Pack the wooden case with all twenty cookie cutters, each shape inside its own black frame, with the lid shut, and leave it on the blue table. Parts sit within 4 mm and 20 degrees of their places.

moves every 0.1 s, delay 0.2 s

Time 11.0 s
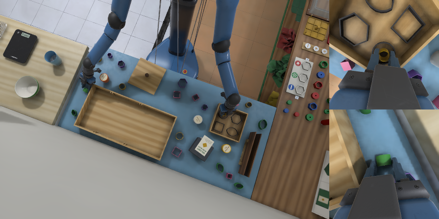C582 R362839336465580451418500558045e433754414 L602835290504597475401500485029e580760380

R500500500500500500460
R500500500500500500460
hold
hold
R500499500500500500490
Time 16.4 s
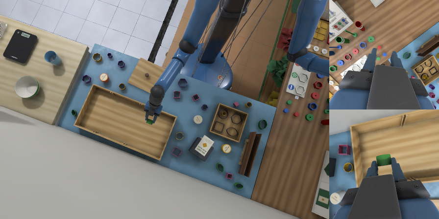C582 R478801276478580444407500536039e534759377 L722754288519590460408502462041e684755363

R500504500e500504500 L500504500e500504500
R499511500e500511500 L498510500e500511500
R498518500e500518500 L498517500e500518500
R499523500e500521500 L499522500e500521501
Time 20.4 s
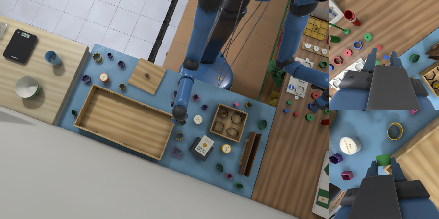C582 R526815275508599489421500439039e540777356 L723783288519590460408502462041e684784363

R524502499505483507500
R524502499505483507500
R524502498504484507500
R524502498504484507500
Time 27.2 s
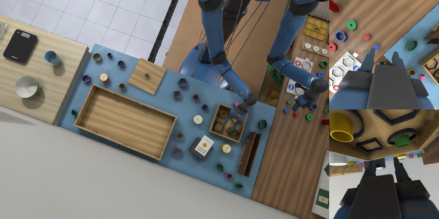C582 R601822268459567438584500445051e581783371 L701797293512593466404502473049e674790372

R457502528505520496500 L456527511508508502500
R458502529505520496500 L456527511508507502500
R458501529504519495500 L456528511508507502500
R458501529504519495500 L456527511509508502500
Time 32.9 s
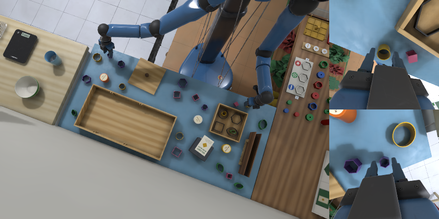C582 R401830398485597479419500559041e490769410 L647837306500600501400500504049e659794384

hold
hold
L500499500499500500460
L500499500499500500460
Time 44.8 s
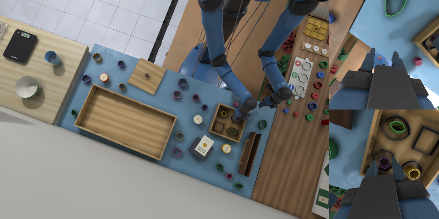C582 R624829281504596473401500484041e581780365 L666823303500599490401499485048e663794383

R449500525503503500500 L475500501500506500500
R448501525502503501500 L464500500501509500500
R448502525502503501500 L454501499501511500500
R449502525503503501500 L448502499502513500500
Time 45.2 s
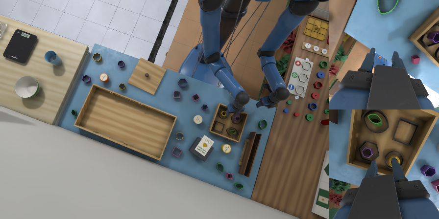C582 R608823289504597475401501487041e572787374 L660823303500599490401499489048e662794383

R449502526503503501500 L445502500502514500500
R449503526502503500500 L444502500502514500500
R449503525502503500500 L444502500502514500500
R449502525502503501500 L444501499502513500500
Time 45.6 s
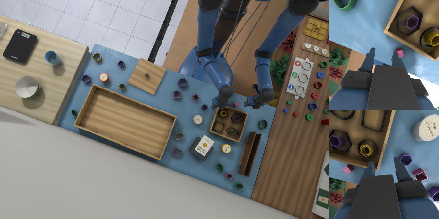C582 R585824301502598478400500492055e562793386 L638824303499600493400500508048e656793380

R449501525502502501500 L444501499501513500500
R449502525503502501500 L445501499501514500500
R449502525503503501500 L445502499502514500500
R450502525502503501500 L445502500502513500500
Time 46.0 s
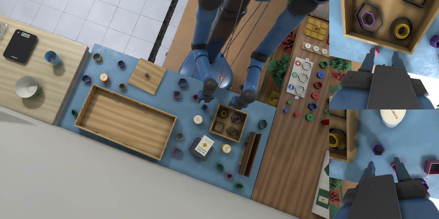C582 R563825312501598480400500495055e555795398 L613825303499600496404500529048e647790374

R450502526502503500500 L445503500501513500500
R449501526502503500500 L447505499501514500500
R449501525502503501500 L453509499501512500500
R449502525503503501500 L462511499501509500500
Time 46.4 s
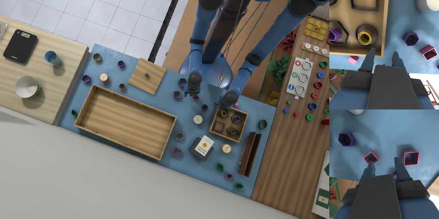C582 R541826323501599484400501499055e554796406 L589826303500600499412500548048e635784367

R449502525503503501500 L474509499500506501500
R449501525502503501500 L485505499500504501500
R450501525502503501500 L494502500
R450502525503503501500
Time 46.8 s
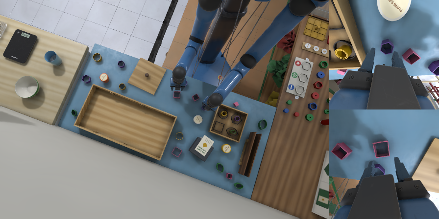C582 R519826334500599487400501504055e553796408 L572830302500600500420500560048e625777362

R449502526503503501500 L500500500
R448501525502503501500
R448501525502503501500
R448501525503503501500
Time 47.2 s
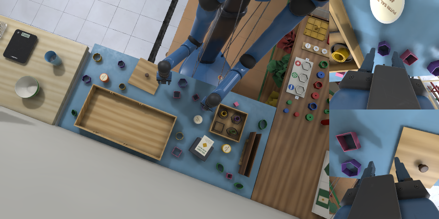C582 R497827345500599490400500508055e549796405 L570831302500600500421500562048e624776361

R449501526503503500500
R449501526502502500500
R449501525502503500500
R449502525503503500500
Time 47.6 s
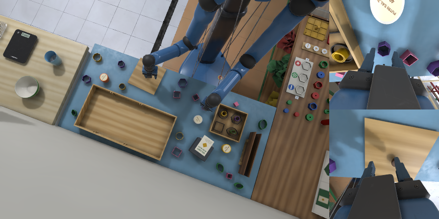C582 R475827356500600493401501512055e539794400 L570831302500600500421500562048e624776361

R449503525503503501500
R449503525502503501500
R449503526502503500500
R450504525502503500500
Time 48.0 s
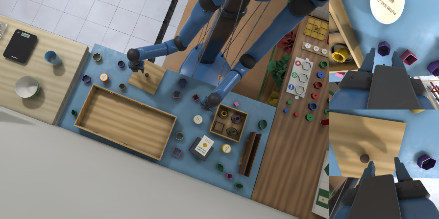C582 R452828367500600496401501516055e524790398 L570831302500600500421500561048e624776361

R454504522502502501500
R460503520502502501500
R472501514
R483500509501501501500
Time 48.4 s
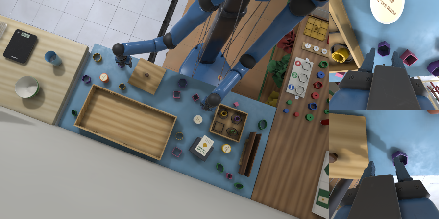C582 R431830378501600498402501520055e508783398 L570831302500600500421500561048e624776361

R492500504
hold
hold
hold
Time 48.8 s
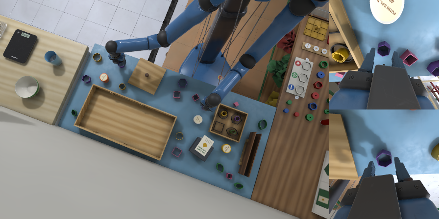C582 R423831382500600500402500521055e501778399 L570831302500600500421500561048e624776361

L500505500
L500510500
L500514500
L500515500
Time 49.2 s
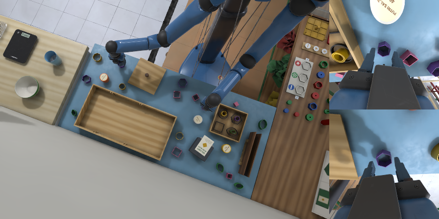C582 R423831382500600500402500521055e501778399 L570832302500600500421500561048e624776361

L500511500
L500505500
hold
hold
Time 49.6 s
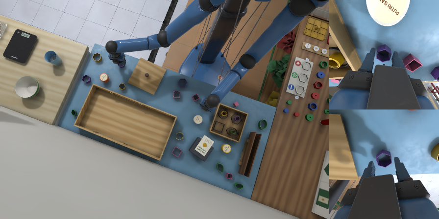C582 R423831382500600500402500521055e501778399 L570838302500600500421500561048e624776361

L500500500499500500460
L501500500499500500460
L501500500500501500460
hold
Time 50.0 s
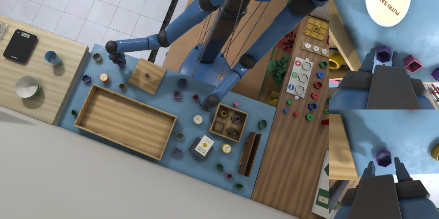C582 R423831382500600500402500521055e501778399 L570838302500600500421500561048e624776361

hold
L500499500500499500490
L500499500500499500490
L500495500500500500490
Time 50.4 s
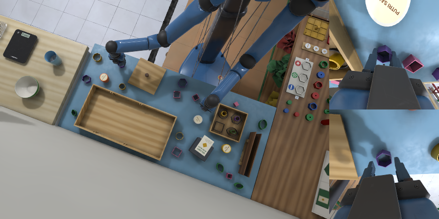C582 R423831382500600500402500521055e501778399 L570838302500600500422500562036e624776361

L502489500
L508481498500501500500
L516475494500502500500
L528472490500503500500
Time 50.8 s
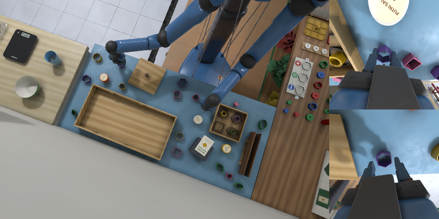C582 R423831382500600500402500521055e501778399 L571835302500600500421500562036e624776361

L537474487501505499500
L544484484501505499500
L548493482500506500500
L549499482500506500500
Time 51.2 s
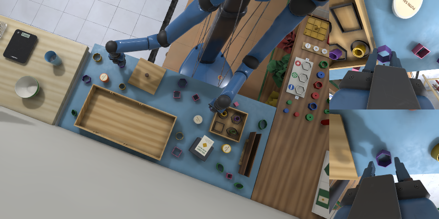C582 R423831382500600500402500521055e501778399 L584823297500600500425500566036e629779361

L549503482500506499500
L548504482500506499500
L547505483500505500500
L541505485500504500500
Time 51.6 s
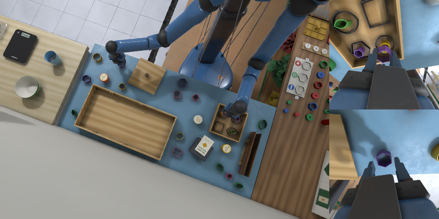C582 R423831382500600500402500521055e501778399 L605823289500600500432500573036e639781359

L534503488500504499500
L523502491499503499500
L513501495499502500500
L506500498
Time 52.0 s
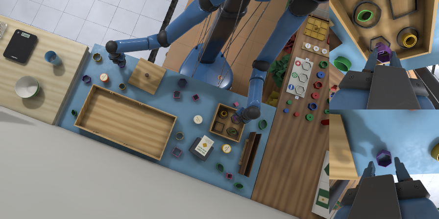C582 R423831382500600500402500521055e501778399 L622825283500600500437500577036e646782357

hold
hold
hold
hold
R500505500 L500506501
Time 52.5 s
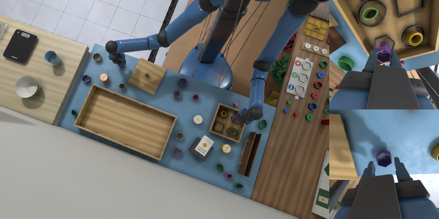C582 R423831382500600500402500521055e501778399 L625825282500600500438500578036e648782357

R500510500 L500511501
R501514500 L500514501
R500515500 L500515500
R500511501 L500516500
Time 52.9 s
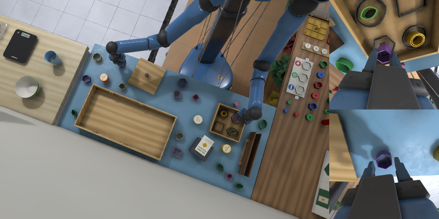C582 R423834382500600500402500521055e501778399 L625829282500600500438500578036e648782357

R500505501 L500515500
L501510500
L501504500
L500501500
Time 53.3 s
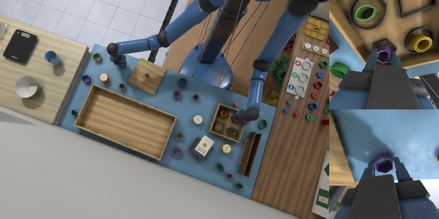C582 R423838382500600500402500521055e501778399 L625835282500600500438500578036e648783358

R500500500
L500500501
hold
R500499500500500500460 L500500500500500500512
R500499500500500500460
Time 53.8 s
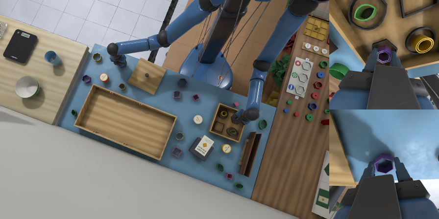C582 R423838382500600500402500521055e501778399 L625836282500600500438500578036e648783358

R500500500500500500460
R500500500500500500460
R500500500500500500490
R500500500500500500490
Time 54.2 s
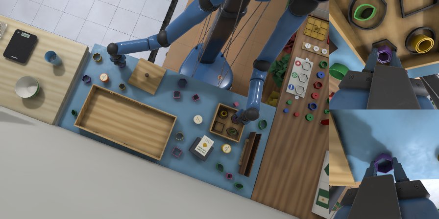C582 R423838382500600500402500521044e501778399 L625836282500600500438500578036e648783358

R500500500500500500490
hold
R501499500 L500499500
R501494500 L500495500
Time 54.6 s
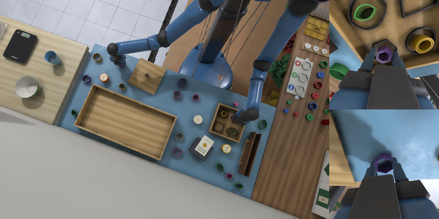C582 R423838382500600500402500521043e501778399 L625836282500600500438500578048e648783358

R504489498 L500488501
R514485494 L502477502
R525483488500499499500 L505470506500499500500
R536484482500498499500 L515477519498497500500
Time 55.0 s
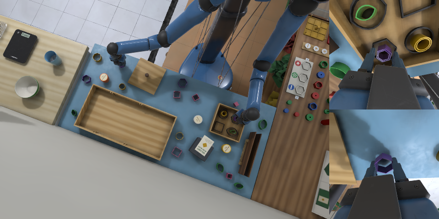C582 R423836382500600500402500521043e502779399 L624834282500600500438500578048e648783358

R545487478500497500500 L526488533497495501500
R549489477500497500500 L532494540496494501500
R550489477500497500500 L533497542496494501500
R549491476499498502500 L532499543496494501500
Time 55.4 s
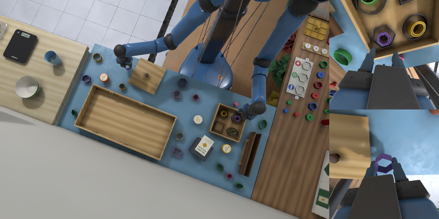C582 R438829374499600500402499519043e514786397 L631824290499600497434502575048e652787366

R548493475497498504500 L531499541496494501500
R548496474497497504500 L528499536497494500500
R549498474497497503500 L523499530498495500500
R549499474497497501500 L516500521499497500500
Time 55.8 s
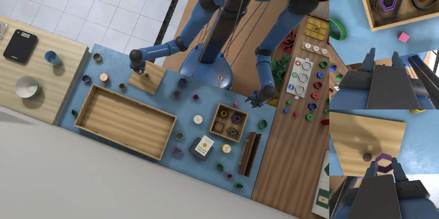C582 R460825364495600498401495515043e530792398 L645823308498599489428506569048e659795387

R549500474497497500500 L510500513
R549500474498497500500 L504500506500499500500
R550500475498497499500
R550499475498497498500
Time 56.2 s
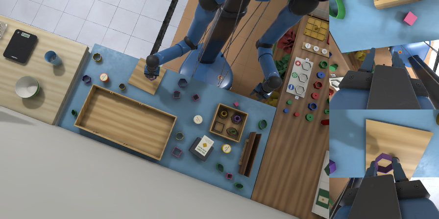C582 R481824352492599494401492511043e544795402 L652822318498599487424507565048e661796398

R550499475498498498500
R550499474498498498500
R551500474498497498500
R551500475498497498500
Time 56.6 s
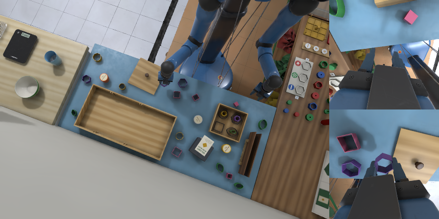C582 R503824341493599491401493508043e551796406 L652822318498599487424507564048e661796399

R551499475499497498500
R550499475499497497500
R550499475499497497500
R550499474499497497500
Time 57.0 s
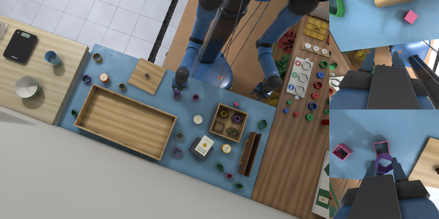C582 R525823330495599489400495503043e553796406 L652822318498599487424507564048e661796399

R551499475500497497500
R551499475500497498500
R551499475501497498500
R551499475502497498500
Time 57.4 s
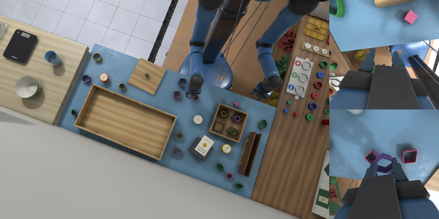C582 R547823319499599488400498499043e553796400 L652822318498599487424507564048e661796399

R550499475502497498500
R550499475503497499500
R551499476504498499500
R551499476505498500500
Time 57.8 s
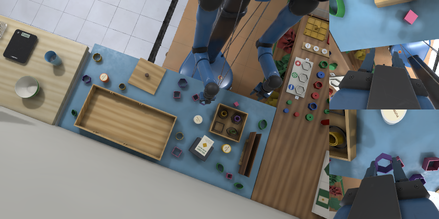C582 R569823309501600491400500495043e558793388 L652822318498599487424507564048e661796399

R550499477505497501500
R550500476504497501500
R550502475502497500500
R549503475500497499500
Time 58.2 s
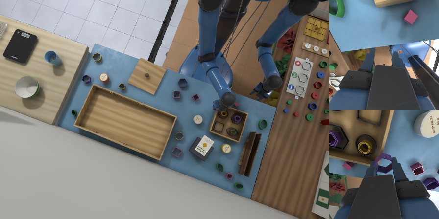C582 R591823298500600498400500491043e567787372 L652822318498599487424507564048e661796399

R548504476499498499500
R544504479499498499500
R537503482499498500500
R525502487
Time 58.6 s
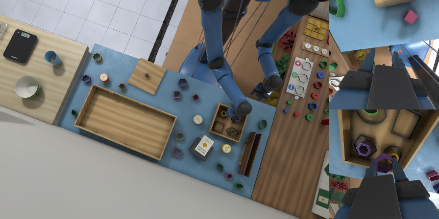C582 R612824288500600501401500487043e578777359 L652822318498599487424507564048e661796399

R515501492499499499500
R507500497
hold
hold
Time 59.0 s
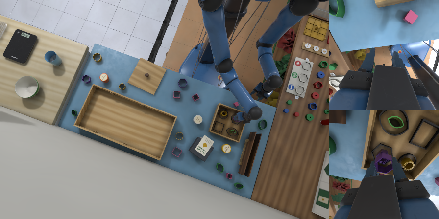C582 R624826282500600500401500485043e586768352 L653822318498599487424507564048e661796399

hold
hold
hold
R500500499
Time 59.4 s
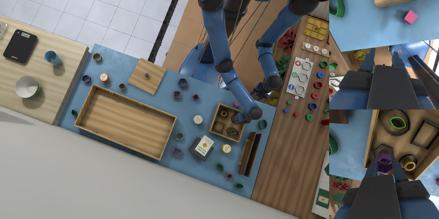C582 R624825282500600500401500485043e586768352 L652822318498599487424507564048e661796399

R501500499
hold
R500500500
hold
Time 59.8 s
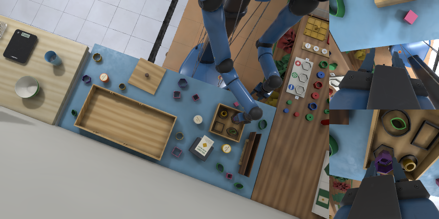C582 R625826281500600500401500485043e586768352 L652822318498599487424507564048e661796399

hold
R499505501
R499511502
R499514502
R500515501
R500515501
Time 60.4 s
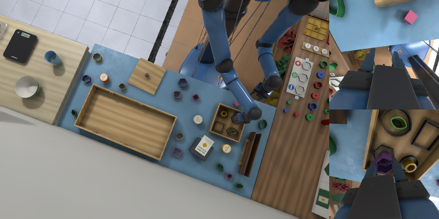C582 R624828282500600500401500485043e586768352 L652822318498599487424507564048e661796399

R500514500
R500510500
R500505500
hold
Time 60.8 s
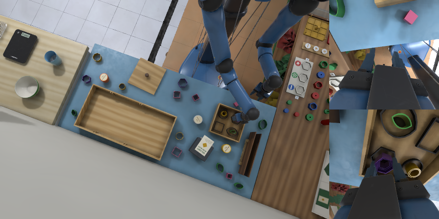C582 R624835282500600500401500485043e586768352 L652822318498599487424507564048e661796399

hold
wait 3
R500500501
hold
hold
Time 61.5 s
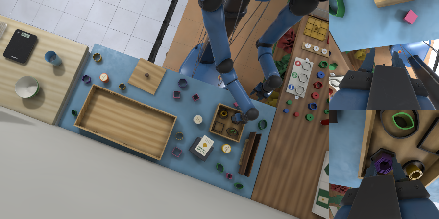C582 R624836282500600500401500485043e586768352 L652822318498599487424507564048e661796399

hold
R500500500500500500512
hold
hold
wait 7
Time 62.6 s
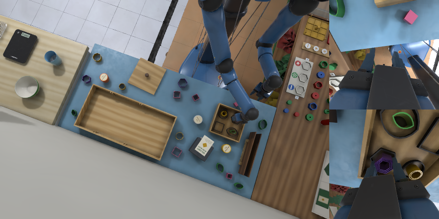C582 R624836282500600499401500485049e586768352 L652822318498599487424507564048e661796399

R499497500 L500498500
R499494501 L500495500498500500500
R500487501 L500493499497500500500
R501478500 L500493500498500500500
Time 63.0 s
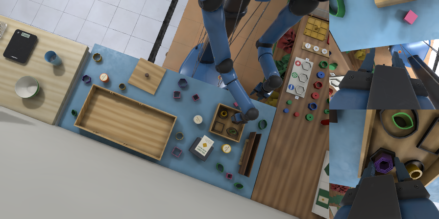C582 R624835282500600499401500485055e586768352 L652822318498599487424507564048e661796398

R500473500 L500494500498500500500
R500472500
R500476500
R500484500
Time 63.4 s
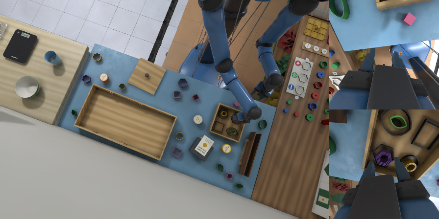C582 R624826282500600499401500485055e586769353 L653819318498598483424510564048e661796399

R500492500
R500497500
hold
hold
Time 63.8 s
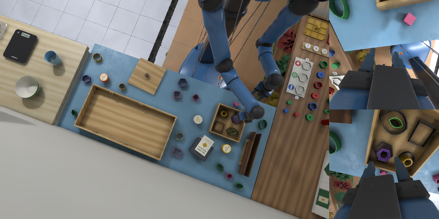C582 R624820282500600499401500485055e586768352 L652819318498599483424510564048e661796399

B500498499
B502493498
B504485495
B506477493
B507470490
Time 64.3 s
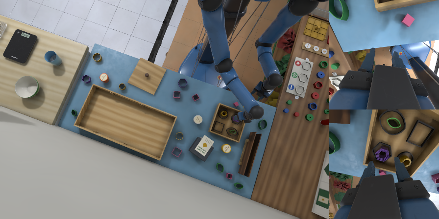C582 R622820282500600499401500485055e584768352 L651819317498598483424509564048e660796399

B509464488
B511457486
B512451484
R499499500 B513447482
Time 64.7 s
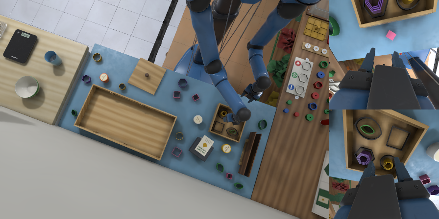C582 R602820279500600499401500488055e569768351 L632819313497599483426510567048e646796395

B514443481
B515438480
B516435479
B516433478
